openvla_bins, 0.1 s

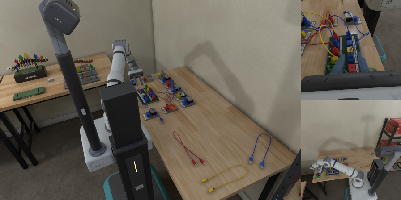R -86 -126 1567, 31 90 -31, -94 24 -25, 31. Base. Camera 910, -7 -80 -60

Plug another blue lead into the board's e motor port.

127 121 122 145 133 146 71 128 128 128
